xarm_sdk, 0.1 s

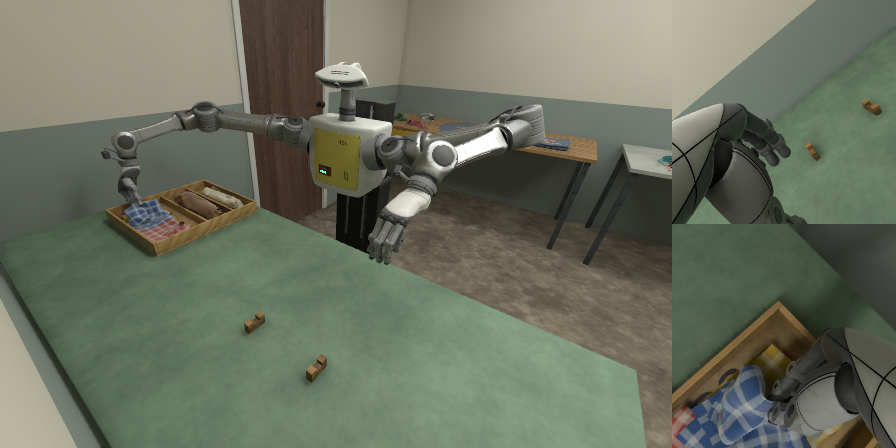R 660 -529 884, 0 69 -72, 25 -70 -67, 0, tips 17 43 135, 26 57 136, 7 58 136, -11 55 131. L 543 442 1024, 20 -2 -98, -97 9 -20, 64, tips 12 -11 134, 25 -91 135, 7 -91 135, -12 -91 131. Base. Camera 1074 667 1410, -72 -49 -50, -58 81 3
right.set_servo_cartesian([659.5, -528.9, 883.7, -137.3, -9.6, 10.6])
right.set_gripper_position(0)
right.move_thumb(17.2, 43.2, 135.0)
right.move_index(25.7, 56.5, 136.3)
right.move_middle(6.5, 58.1, 136.4)
right.move_ring(-11.3, 54.9, 131.2)
left.set_servo_cartesian([542.8, 441.6, 1023.6, -168.2, 0.1, -95.2])
left.set_gripper_position(526)
left.move_thumb(12.0, -10.6, 134.0)
left.move_index(25.2, -91.2, 135.2)
left.move_middle(6.8, -90.7, 135.3)
left.move_ring(-11.6, -91.4, 131.1)
base.move(0.0, 0.0, 0.0)

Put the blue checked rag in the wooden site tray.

right.set_servo_cartesian([659.7, -532.1, 884.6, -137.3, -9.5, 10.6])
right.move_thumb(17.2, 44.2, 134.0)
right.move_index(24.7, 57.5, 135.3)
right.move_middle(6.5, 57.1, 135.4)
right.move_ring(-11.3, 57.9, 131.2)
left.set_servo_cartesian([542.8, 441.3, 1023.7, -168.2, 0.0, -95.2])
left.set_gripper_position(527)
left.move_thumb(11.8, -10.3, 134.0)
left.move_index(25.2, -91.4, 135.2)
left.move_middle(6.8, -90.3, 135.3)
left.move_ring(-11.6, -91.0, 131.1)
base.move(0.0, -0.1, 0.0)
